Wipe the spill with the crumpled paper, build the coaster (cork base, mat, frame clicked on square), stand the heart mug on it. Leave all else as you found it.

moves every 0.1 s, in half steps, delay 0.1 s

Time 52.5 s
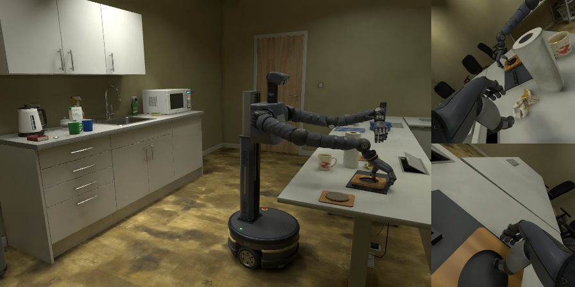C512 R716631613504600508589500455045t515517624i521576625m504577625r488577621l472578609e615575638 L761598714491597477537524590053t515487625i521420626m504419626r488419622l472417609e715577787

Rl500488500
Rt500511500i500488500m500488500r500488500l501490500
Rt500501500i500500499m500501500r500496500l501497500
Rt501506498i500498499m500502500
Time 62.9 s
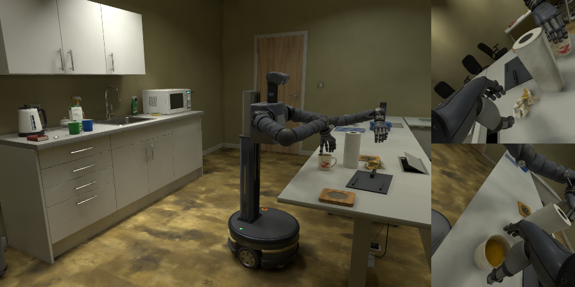C512 R671613695500600500565500576096t515488623i521606624m504606626r487606622l472604602e594574628 L761598714491597477537524590053t515487625i521420626m504419626r488419622l472417609e715577787

R498534499
R500520500
R500508500
R500502500
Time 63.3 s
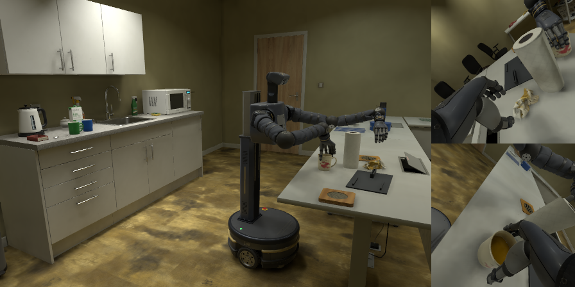C512 R671618695500600500565500576096t515488623i521606624m504606626r487606622l472604602e593577629 L761598714491597477537524590053t515487625i521420626m504419626r488419622l472417609e715577787

hold
hold
Rt500514502i500492502m500492500r500492500l500494503
Rt500517502i500488502m500488500r500488500l500491505
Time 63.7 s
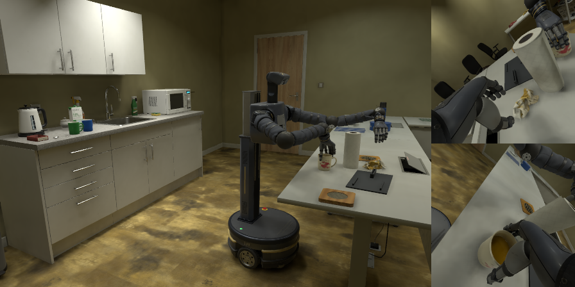C512 R671618695500600500565500576093t515494624i521602625m504602626r487602622l472601604e593577629 L761598714491597477537524590053t515487625i521420626m504419626r488419622l472417609e715577787

Rt500516501i500487501m500489500r500488500
Rt500511500i500497500m500489500r500488500l500494503
Rt500498500i500505500m500489500r500490500l500492503
Rt500512500i499495501m500498500r500499500l500497501
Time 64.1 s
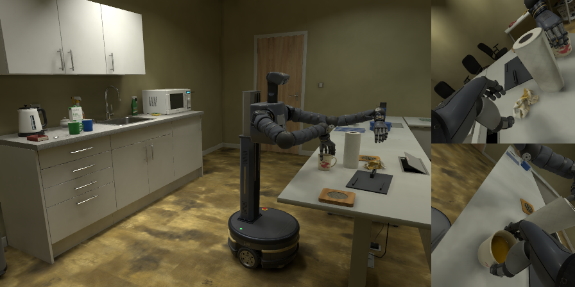C512 R671618695500600500565500576080t516501625i521599626m504593626r487587622l472591609e593577629 L761598714491597477537524590053t515487625i521420626m504419626r488419622l472417609e715577788

Rt501527498i499483501m500496499
Rt502541494i499478500m500494499
R500496500i500483500m500491499
R502488501t502538493i499481500m501487499r500498500l500499501
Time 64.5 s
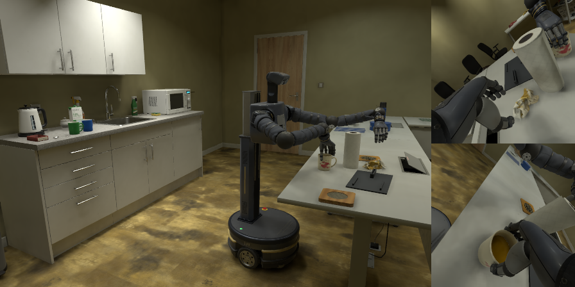C512 R671618695500600500565500576074t516506625i521595625m504595625r487591622l472592608e593576629 L761598714491597477537524590053t515487625i521420626m504419626r488419622l472417609e715577787

R502472501t501537494
R500456500t501536494i499479501
R496444488500502500500
R491446465500504500500
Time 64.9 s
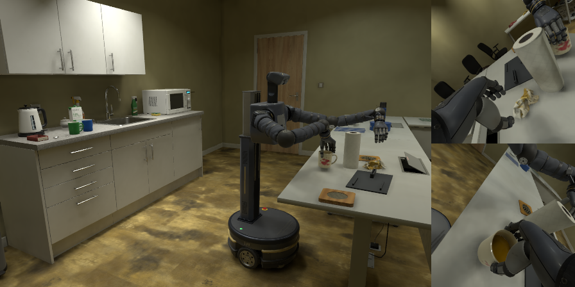C512 R671611694500600500565500576074t516506625i521595625m504595625r487590622l472589609e593573628 L761598714491597477537524590053t515487625i521420626m504419626r488419622l472417609e715577787

R483460437500508500500
R478482415500512500500
R475494399500514500500
R474496394500514500500e429488491
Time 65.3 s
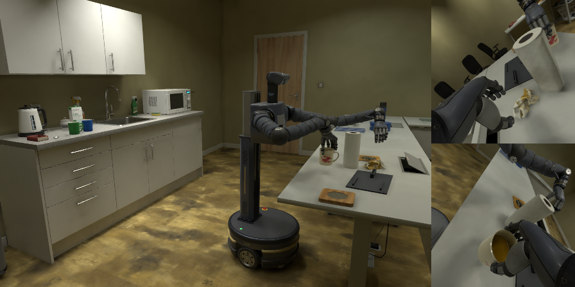C512 R667606676500600500571500570074t516506625i522595625m504595625r487590622l472589609e581571625 L761598714491597477537524590053t515487625i521420626m504419626r488419622l472417609e715577787

R474496396500512500500e434488495
R476496397500512500500e439494499
R476498397500514500500e445492500
R474498396500514500500
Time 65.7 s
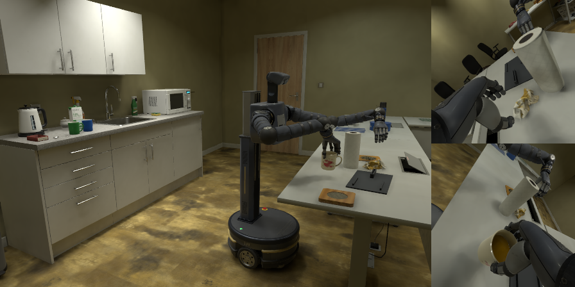C512 R661606653500600501578500563074t516506625i522595625m504595625r487590622l472589609e567569624 L761598714491597477537524590053t515487625i521420626m504419626r488419622l472417609e715577787

R474496396500514500500
R476496397498514499500
R475498399497514501500
R474496396499514502500
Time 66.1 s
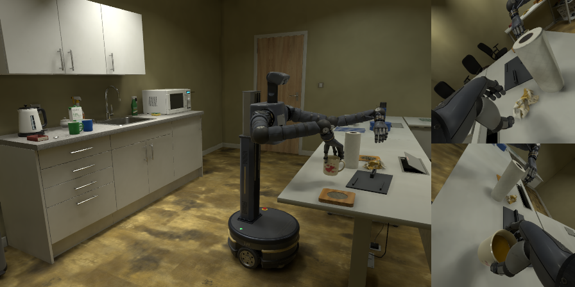C512 R656606630500600500584500554074t515506625i522595625m504595625r487590622l472589609e560568625 L761598714491597477537524590053t515487625i521420626m504419626r488419622l472417609e715577787

R474496396500514500500
R476496397498514499500
R475496399498514499500e503492499
R475496399500514500500e511490498
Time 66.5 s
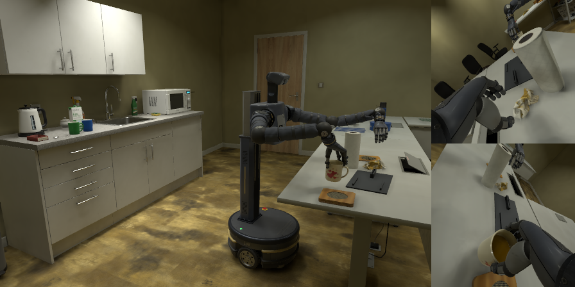C512 R651606607500600501589500545074t515506625i522595625m504595625r487590622l472589609e559568625 L761598714491597477537524590053t515487625i521420626m504419626r488419622l472417609e715578788

R476496401500512500500
R478496408498512499500
R481494424498510499500
R486494442497508501500
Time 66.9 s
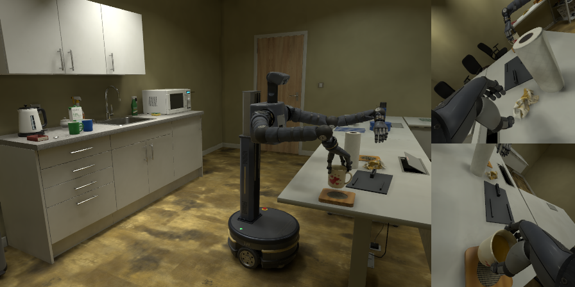C512 R646606585500600501593499536074t515506625i522595625m504595625r487590622l472589609e565567624 L761598714491597477537524590053t515487625i521420626m504419626r488419622l472417609e715578788

R491496459497506501500
R493496470
R497496484500502500500
hold
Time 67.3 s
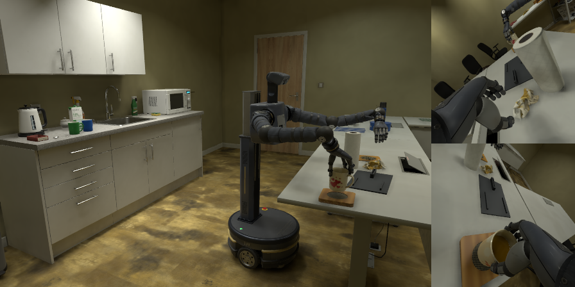C512 R644606580500600501594500534074t515506625i522595625m504595625r487590622l472589609e569567624 L761598714491597477537524590053t515487625i521420626m504419626r488419622l472417609e715577788

R500494500
R499494502
hold
R499500502
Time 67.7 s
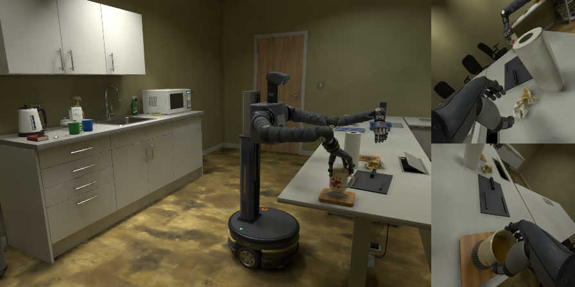C512 R644606580500600501594500534074t515506625i522595625m504595625r487590622l472589609e569567624 L761598714491597477537524590053t515487625i521420626m504419626r488419622l472417609e715577787

R499508502498500499500
R501520503
R501530504
R501530503
